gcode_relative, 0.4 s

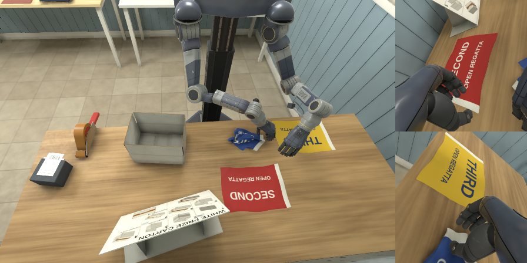R 424 204 843, 0 0 -100, 18 98 0, 31, tips 15 24 124, 21 70 125, 4 70 125, -12 71 121, -28 73 109. L 561 241 939, 0 0 -100, -71 71 0, 31, tips 15 -24 124, 21 -70 125, 4 -70 126, -13 -71 121, -28 -72 109. Base. Camera 973 -227 1745, -54 6 -84, 5 100 3

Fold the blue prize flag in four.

T1 G91 G1 X0.3 Y-0.1 Z-21.0 A0.0 B0.0 C0.0 S31.4
T2 G91 G1 X0.0 Y0.0 Z0.0 A0.0 B0.0 C0.0 S31.4
